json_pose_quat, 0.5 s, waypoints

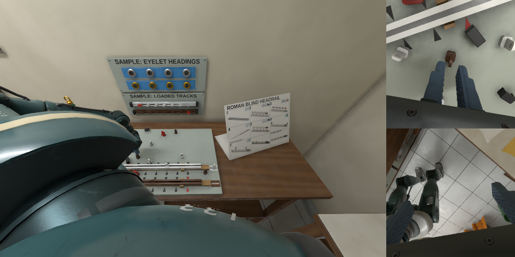R 267 -329 492, 0 0 -100, 0 -100 0, 110. L 213 542 78, 0 0 -100, -16 99 0, 17. Base. Head 40 43. Camera 93 53 614, 56 47 -68, 64 -77 0
{"right": {"position": [0.267, -0.329, 0.492], "rotation": [0.002, 1.000, 0.000, -0.001], "gripper": 0.110}, "left": {"position": [0.213, 0.542, 0.078], "rotation": [0.002, -0.082, 0.997, 0.000], "gripper": 0.017}, "base": [0.000, 0.000, 0.000], "head": [0.697, 0.749]}

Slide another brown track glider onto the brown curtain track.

{"left": {"position": [0.214, 0.541, 0.055], "rotation": [0.002, -0.076, 0.997, 0.000]}, "head": [0.695, 0.748]}
